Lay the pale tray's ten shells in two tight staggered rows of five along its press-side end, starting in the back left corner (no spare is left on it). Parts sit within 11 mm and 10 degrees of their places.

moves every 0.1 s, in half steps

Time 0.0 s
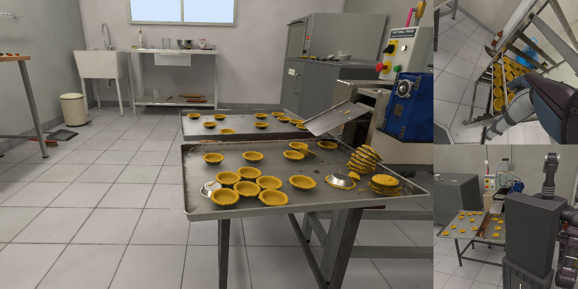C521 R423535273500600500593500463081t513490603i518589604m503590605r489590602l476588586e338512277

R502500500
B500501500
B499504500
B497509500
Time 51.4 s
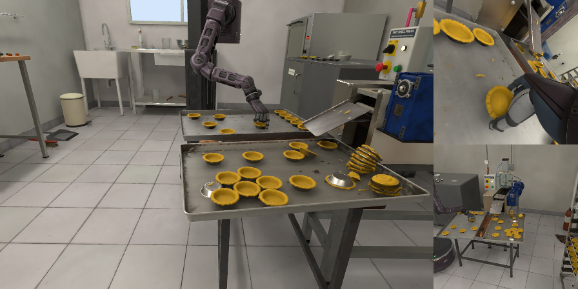C521 R554582532500600500560500420042t513502605i513576606m505537560r492534553l483533548e480519575

R502472500m500500497r500500498
R501462502t500507500i500494500r500500498l500500498e490484483
R507462516m500500497r500500498l500500498
R513468532t500507500i500493500r500500498
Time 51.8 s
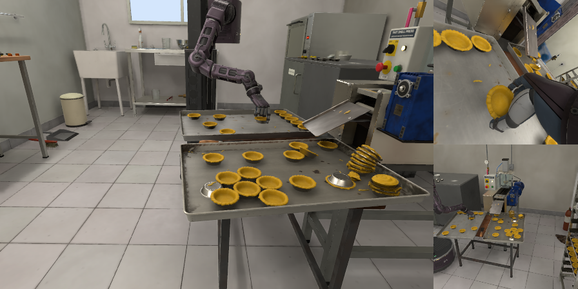C521 R555575534500600500560500420041t513503605i513576606m505537556r492534551l482533546e478516573

R524476555
R532486575m500501498r500501498l500501499
R539494589
R543498596
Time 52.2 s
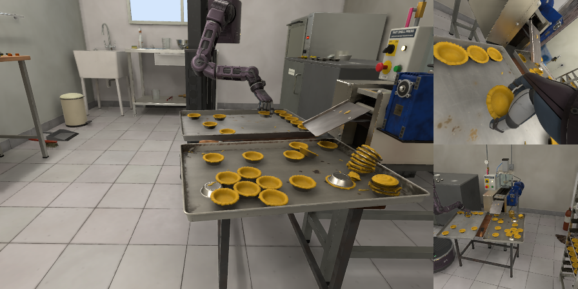C521 R562573549500600500560499420041t513503604i512575605m505538554r492535549l482534545e480521580

R543500598
R543500598e534530549
R543500598
R543502598502500500500
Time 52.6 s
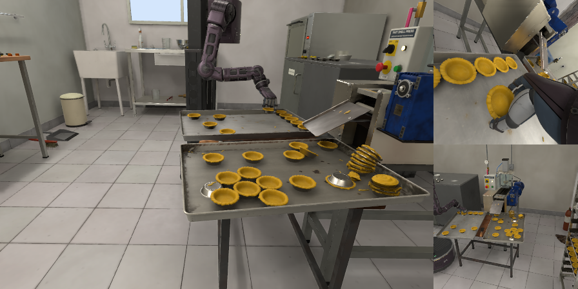C521 R570573569500600500560500420041t513503604i512575605m505538554r492535549l482534545e487528591

R538506591
R534510582e535520563
R527514562
R517516541
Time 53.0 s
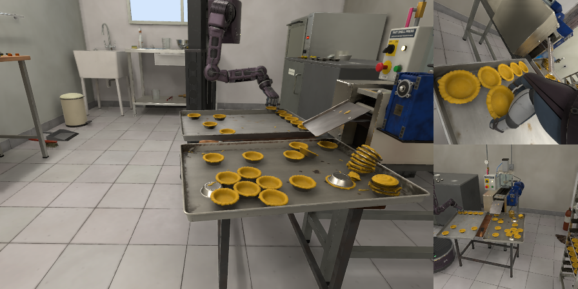C521 R577575584500600500560500420041t513503604i512575605m505538554r492535549l482534545e494532603

R508510518
R503504507
hold
hold
R500514502
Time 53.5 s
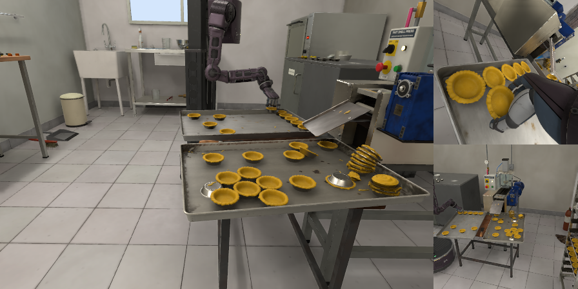C521 R577576586500600500560500420041t513503604i512575605m505538554r492535549l482534545e495532604

R499528504
R499532504
R500524502
R500514500
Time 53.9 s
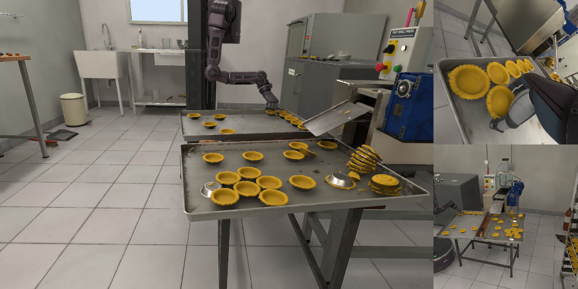C521 R577582586500600501560500420041t513503604i512575605m505538554r492535549l482534545e495532605

R502508500
hold
hold
R500500502
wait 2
Rt500504500i500497500
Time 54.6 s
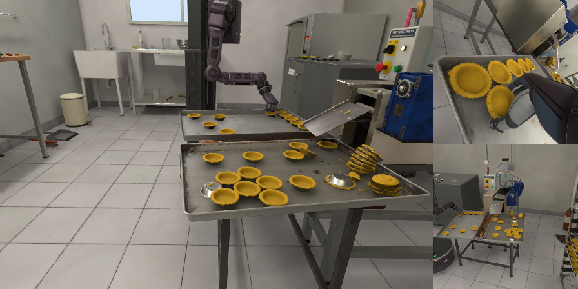C521 R577583586500600500560500420041t513503604i512575605m505538554r492535549l482534545e495532605

R500502500t500501500i500499500
Rt500498500i500502500
Rt500496500i500504500
R501494502t500494500i500506500m500499502r500500502l500500501
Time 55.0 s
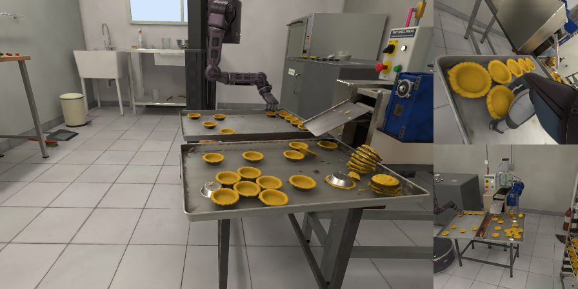C521 R577583586500600501560500420045t512500604i512578605m505538554r492535549l482534545e495532605

R501486502t500495500i500505500m500499505l500499503
R501474502t500497500m500500505r500499505
R498464501m500500505l500500502
R484464496500498500500m500500504r500499504l500500501
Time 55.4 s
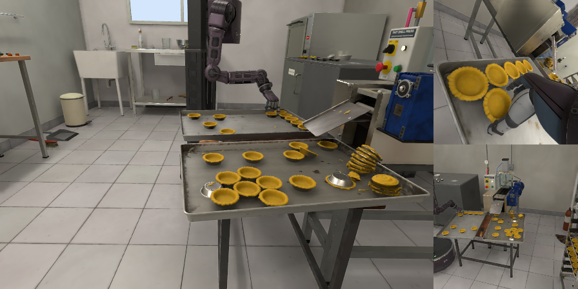C521 R577578586500600500560500420052t512495604i512583605m505537559r492534553l482533547e494532605

R465470490500494502500l500500501
R439478482498492501500l500500501
R417486477498490500500m500500501l501499502e410470463
R400494473500490500500
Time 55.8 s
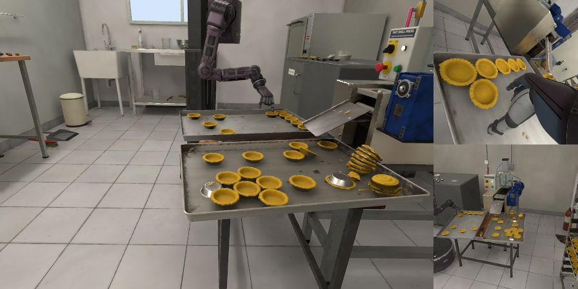C521 R566574582500600500564500423051t512496604i512583605m505537562r492533555l482533549e482529600

R392498469500490500500
R388500468500488500500
R390500470500488500500
R390500470500490500500
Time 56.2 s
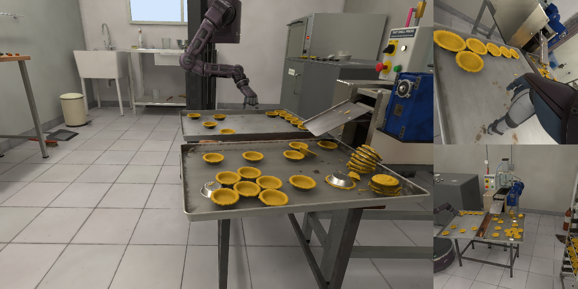C521 R543573576500600500570500428051t512496604i512583605m505537562r492533555l483533550e460516593

R388500468500490500500
R388500468500490502500e420404473
R390500468500488502500
R398504470500488502500
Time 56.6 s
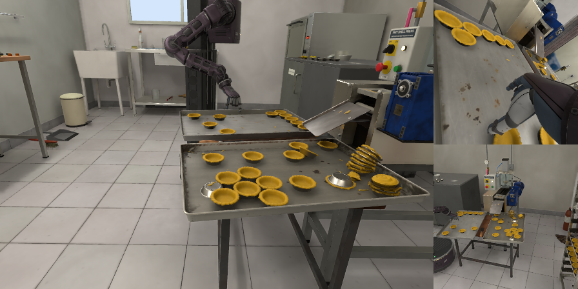C521 R520573569500600500575500434051t512496604i512583605m505537562r492533555l483533550e443497588

R409508475500490500500
R435514481500492500500
R458516488500494500500
R481510494
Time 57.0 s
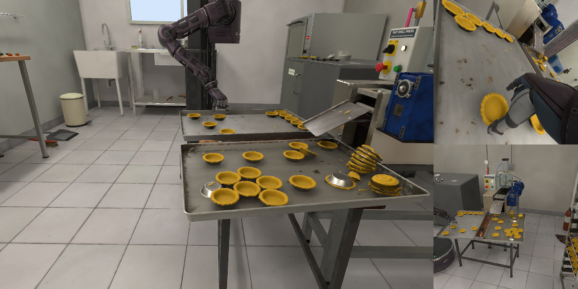C521 R506576565500600501579500439051t512496604i512583605m505537562r492533555l483533550e437488589

hold
R500500500
hold
hold
R504518501t500498500i500502500
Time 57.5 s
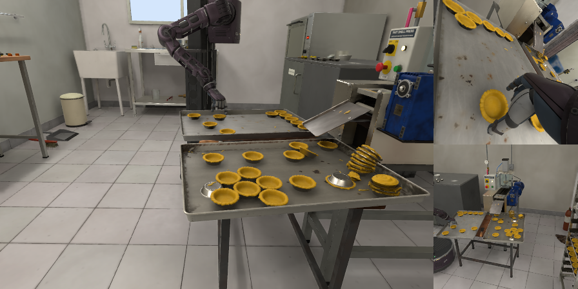C521 R505576564500600500579500439051t512496604i512583605m505537562r492533555l483533550e437487589

R506532501
R506534501
R502524500
hold
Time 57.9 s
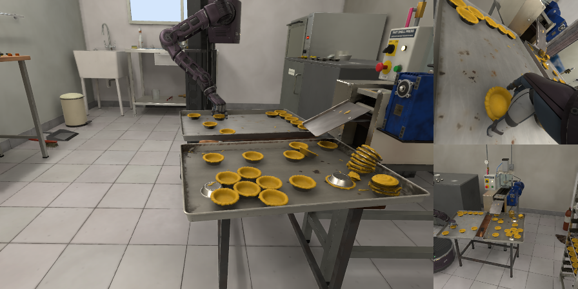C521 R505582564500600500579500439055t512494604i512585605m505537562r492533555l483533550e439492590

hold
hold
R502500500t500513500i500489500
R502502500
Ri500490500
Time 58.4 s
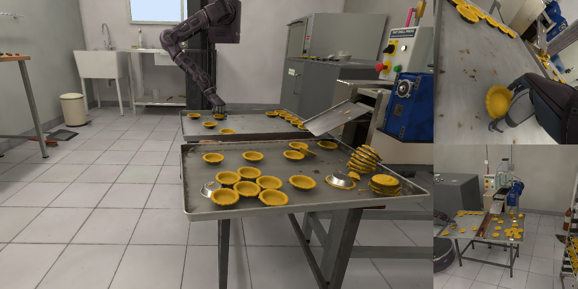C521 R505583564500600500579500439043t512502605i512577606m505537562r492533555l483533550e439493591

Rt500499500i500501500
Rt501503501i501497502m500500497r500501498l500500498
Rr500500497
R501494502t500509500i500491500
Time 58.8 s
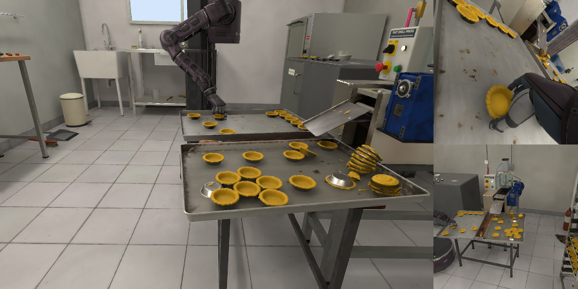C521 R505583564500600500579500439043t513502605i513578606m505537560r492534554l482533548e439493591

R501486502i500491500m500500497r500500498l500500498
R502474500r500500498
R506464501m500500497r500500498l500500498
R518462502m500500497r500500498l500501498
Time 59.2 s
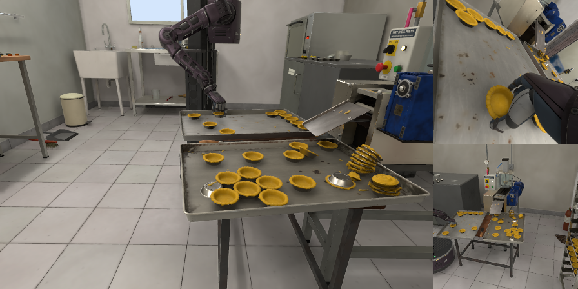C521 R505578565500600500579500439041t512503604i512576606m505537557r492533551l482533546e438489590

R538466503500502502500
R565476503500504502500e524520469
R589486504500506500500m500501499r499501499l500501499e541546466
R608494504500508500500e557566468
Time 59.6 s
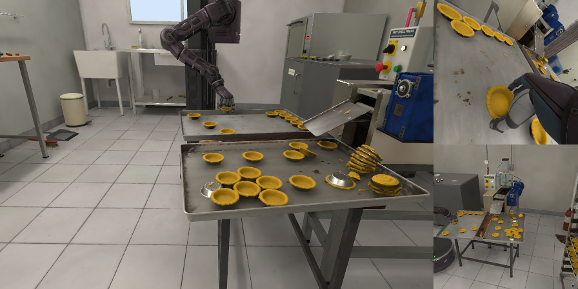C521 R517573565500600500578500437041t512503604i512576606m505537555r492534550l482534545e442493584

R618498507500508500500e571578475
R620498505500506500500e580580482
R618498505500506500500r500501499e587578487
R618498507500506500500e594574495
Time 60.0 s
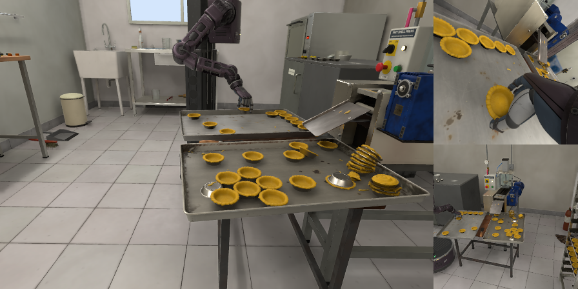C521 R540573566499600500574500433042t512503604i512576606m505538554r491534549l482534544e458509580

R618498507500506500500e602570501
R618500507500506498500e607562506
R616502506500506498500e608552511
R610504505500508500500e606542514
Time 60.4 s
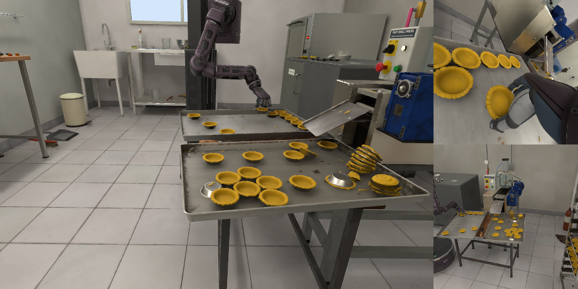C521 R564573567500600500571501430042t512503604i512576606m505538554r491535548l482534544e480522582

R598508504498508500500
R573512505
R546514505500504498500
R522508503
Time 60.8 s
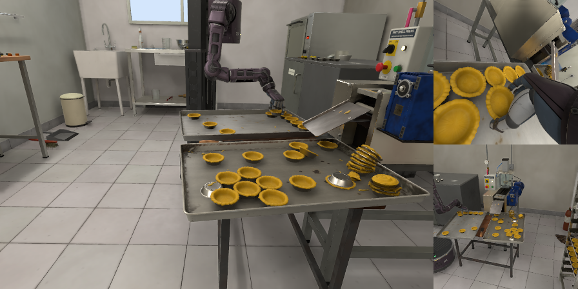C521 R580576568500600500568500427042t512503604i512576606m505538554r491535548l482534544e496527585

hold
hold
hold
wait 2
R498500500
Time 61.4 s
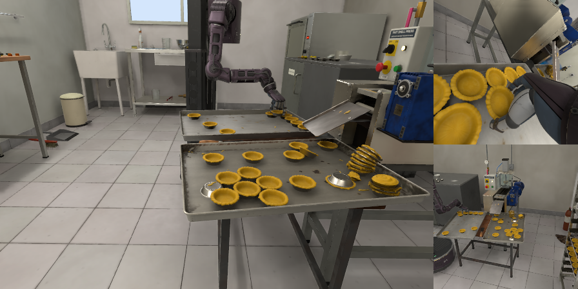C521 R581576568500600500568500426042t512503604i512576606m505538554r491535548l482534544e497528585

hold
hold
hold
R500514502
R497530503
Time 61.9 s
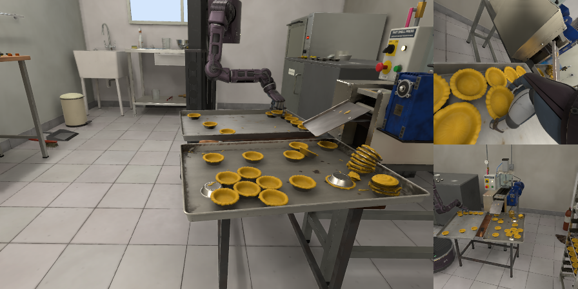C521 R580577568500600500568500426042t512503604i512576606m505538554r491535548l482534544e496528585

R497532503
R500522502
R500514500
R500508500
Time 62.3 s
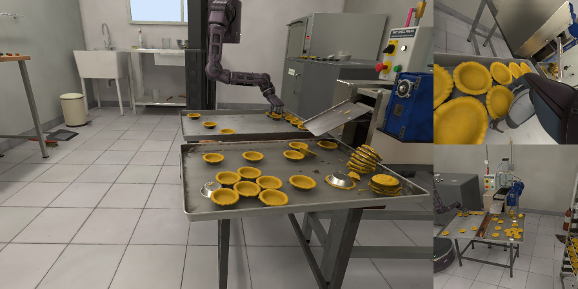C521 R580582568500600500568500426042t512503604i512576606m505538554r491535548l482534544e497528587

hold
hold
R502500500
hold
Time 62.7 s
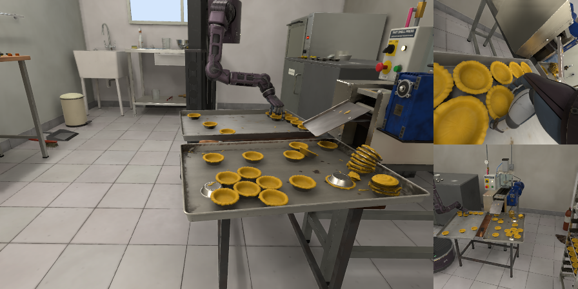C521 R580583568500600500568500426042t512503604i512576606m505538554r491535548l482534544e497528587

hold
R500500502t500504500i500497500
R500502502t500499500i500499500
Rt500498500i500502500
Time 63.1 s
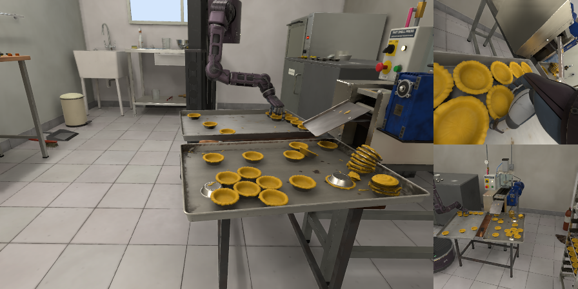C521 R580583568500600500568500426043t512502604i512577606m505538554r491535548l482534544e497528587

Rt500496500i500504500
R500494502t500496500i500504500
R500486500t500496500m500500501r500500501l500500501
R500474500m500499504l500499502
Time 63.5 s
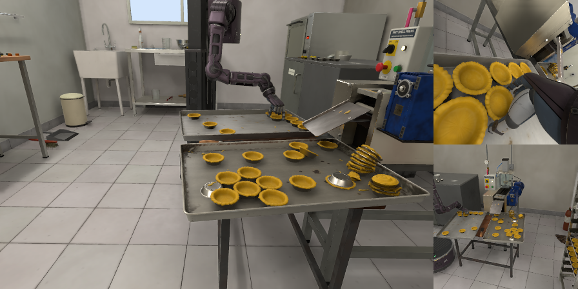C521 R580581568500600500568500426050t512497604i512581606m505538555r491535549l482534544e496528587

R498464500i500501500m500499506r500498503l501498503
R490464491500498502500m500499506r500498503
R478468479500494502500r500498503l500500502
R459478458500490500500m500500502r500500502l500500501
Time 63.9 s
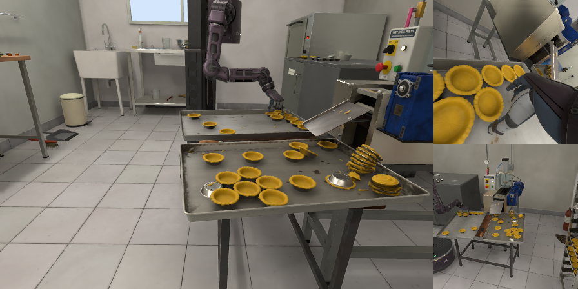C521 R577574565500600500570500428050t512496604i512582605m505536561r492533552l482533547e494526584

R441486443500490500500m500500501r500500502l500500501e437460442
R429492432500488500500l500500501
R425496427500488500500r500500502l500500501
R423500425500488500500l500500501
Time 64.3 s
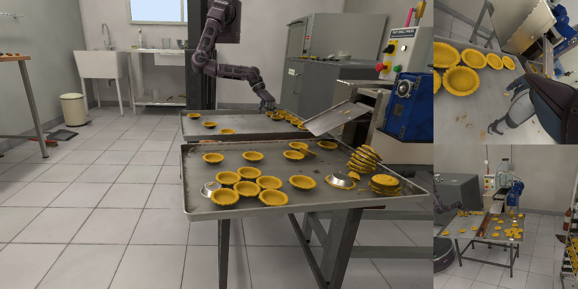C521 R562573551500600500575500434050t512496604i512582605m505536562r492533554l482533549e480517572

R423500423500488500500l500500501
R423500425500488500500r500501501l501500501
R423500425500490500500
R423500425498490500500
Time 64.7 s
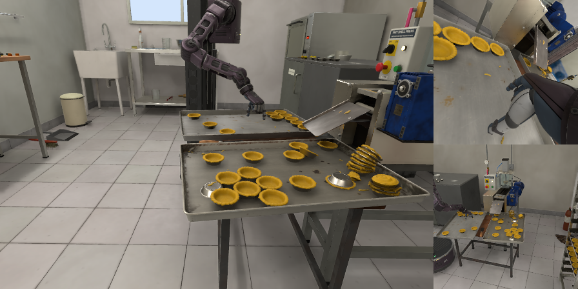C521 R547573535500600500580500441050t512496604i512582605m505536562r492534555l482533550e469502562

R423500425498488500500
R425500427500488502500
R425500425500488502500
R425500425500488500500
